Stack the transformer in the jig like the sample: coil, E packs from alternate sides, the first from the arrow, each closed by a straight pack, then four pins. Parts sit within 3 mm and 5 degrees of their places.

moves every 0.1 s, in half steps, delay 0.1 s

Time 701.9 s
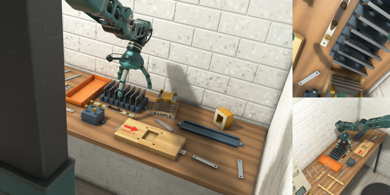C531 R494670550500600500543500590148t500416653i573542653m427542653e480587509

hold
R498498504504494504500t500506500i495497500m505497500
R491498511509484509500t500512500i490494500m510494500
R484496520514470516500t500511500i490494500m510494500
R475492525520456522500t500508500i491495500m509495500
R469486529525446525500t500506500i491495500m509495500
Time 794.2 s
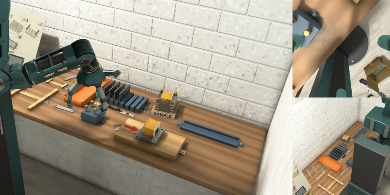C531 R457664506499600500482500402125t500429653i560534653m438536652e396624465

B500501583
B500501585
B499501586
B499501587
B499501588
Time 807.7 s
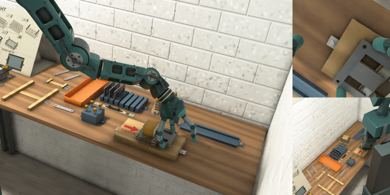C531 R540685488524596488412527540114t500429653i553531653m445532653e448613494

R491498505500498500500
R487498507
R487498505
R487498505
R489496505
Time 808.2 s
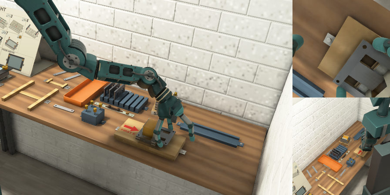C531 R537685489525596489412527539114t500429653i553531653m445532653e445615494

R489494505
R489494505
R489498505
R489500505
R489498505
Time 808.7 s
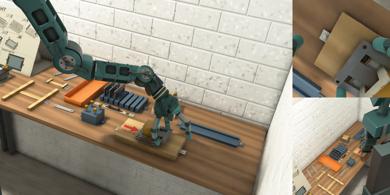C531 R534685490525596489412527539114t500429653i553531653m445532653e441617494

R489498505
R489500505
R489500505
R487498505
R487498505
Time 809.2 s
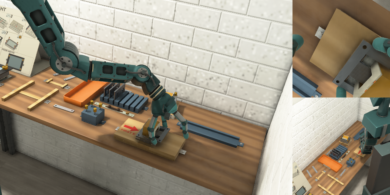C531 R531685491525596489412527539114t500429653i553531653m445532653e438618494

R489498505
R489500505
R489500505
R489502505
R489502505
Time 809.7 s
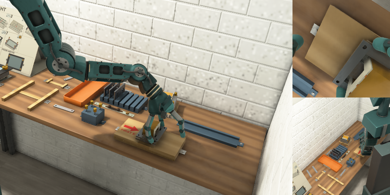C531 R528685493525596489412527539114t500429653i553531653m445532653e436619494

R491502505
hold
hold
hold
Ri507504500m493504500
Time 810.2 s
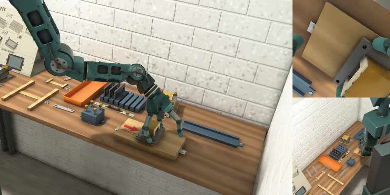C531 R528685493525596489412527539114t500429653i553531653m445532653e435619494

Ri509505499m491505499
Ri511506498m489506498
Ri506504499m494503499
Ri501501500m499500500
Ri498499501m503498501
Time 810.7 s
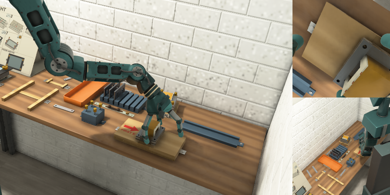C531 R528685493524596489412527539127t500429653i562536653m437536653e435619494

hold
Rm502499500
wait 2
R494476503500498500500
R487452511500496502500
R467438525502494502500
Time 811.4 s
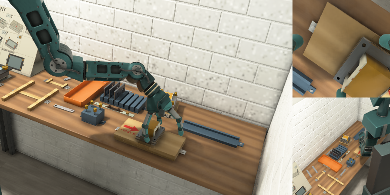C531 R526680494524596489411527538126t500429653i561536653m438536652e433620494

R446438536502490504500
R420444547501486506500
R405452556503484508500
R391462558503482508500
R383468557503482510500
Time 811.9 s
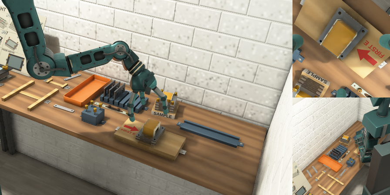C531 R502666508520598494406521526126t500429653i561535653m438536652e416624492

R377478555503482510500
R376484551503482510500
R374492546503482510500
R372498544503480512500
R371506540501480512500
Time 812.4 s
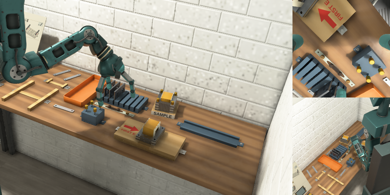C531 R473662520514599498402514511126t500429653i561535653m438536652e398624482

R369512538501482510500
R369520536501482510500
R372528532503482512500
R374540530501482512500
R380552527501482510500
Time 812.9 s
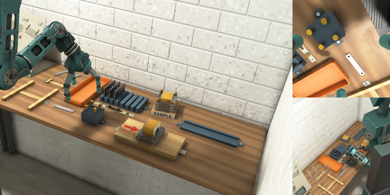C531 R436669529505600500400505493126t500429653i561535653m438536652e399621465

R397570521501484510500
R418580517499488508500
R449574510499492506500
R475558505
R492534501502498504500
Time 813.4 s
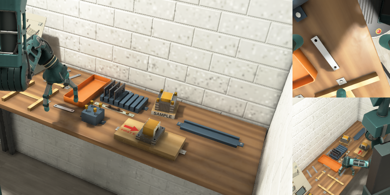C531 R421685532501600500401501485126t500429653i561535653m438536652e408621464

hold
hold
hold
R507518507500502500500
R513534511
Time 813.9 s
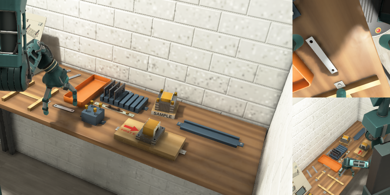C531 R421688532500600500401500485126t500429653i561535653m438536652e407621464

R509542509500502498500
R504538502
R500524500
hold
hold
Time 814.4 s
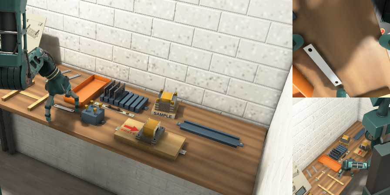C531 R422696533500600500401501486126t500429653i561535653m438536652e406622467

hold
Rt500511501m514492502
Rm515491502
Rt500510500m513492501
Rt500507499m510494499
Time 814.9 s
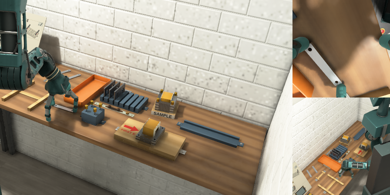C531 R422695533501600500401501486108t500441653i561535653m452528654e406622467

Rt500506499m510494499
Rt500507499m511494499
Rt500508498m512493498
Rt500510498m513493498
Rt500513498m514492498
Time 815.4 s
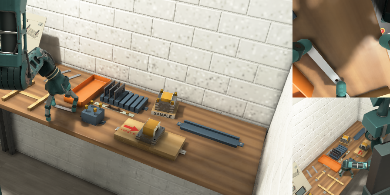C531 R422695533500600500401500486104t500442651i561535653m455526653e406622466

Rt500517498m514492498
hold
hold
R502480500500502500500
R504454500500506500500
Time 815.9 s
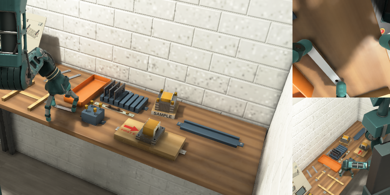C531 R423693533500600500401500487104t500444651i561535653m453527653e406622466

R515430496500516500500
R529416489500526500500
R550420483500534500500
R565432477498540500500
R580448473498546500500
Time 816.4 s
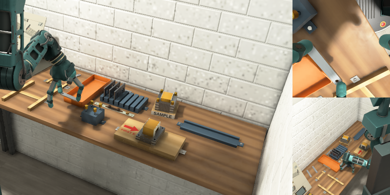C531 R432675530500600500401500511104t500444651i561535653m453527653e402622467

R588460470500552500500
R601472465500558500500
R611480462498564498500
R617492461498568498500
R619500459498568498500
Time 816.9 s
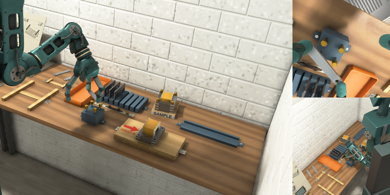C531 R458668520499600501420499560104t500444651i561535653m453527653e401624483

R619508457498568498500
R619514459498568498500
R613520460498566500500
R609526462498562500500
R592530468498554498500
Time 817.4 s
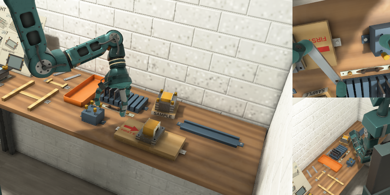C531 R488672510499600500468499595104t500444651i561535653m453527653e424622497

R573532474498542498500
R550532481498526498500
R529530489498514498500
R513520495
hold
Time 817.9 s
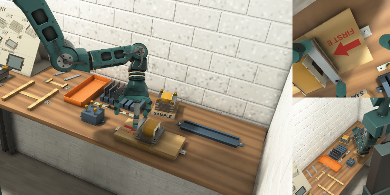C531 R500680505499600499490500599104t500444651i561535653m453527653e437618500

hold
hold
R506502501505502507500
R512506499508502515500
R514510498508502515500
R510514497505502511500
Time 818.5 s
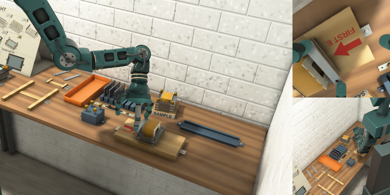C531 R502681505493600503491496599104t500444651i561535653m453527653e442616500

R506514499
R504510498
hold
R500500500
hold
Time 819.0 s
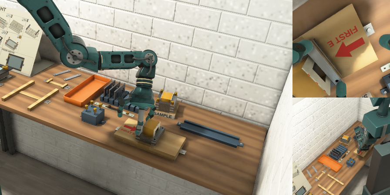C531 R503684505490599505492494599104t500444651i561535653m453527653e445614500

hold
Rt500498502m488507499
Rt500487499m485509498
Rt500479497m485509498
Rt500479496m490506499
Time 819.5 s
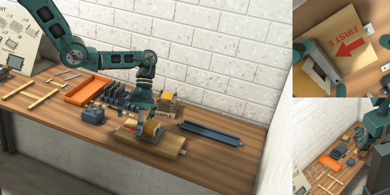C531 R503684505490599505492494599118t500436651i561535653m442533652e445614500

Rt500481494m497502500
Rt500485496m501500501
Rt500489497
Rt500492497
Rt500493497
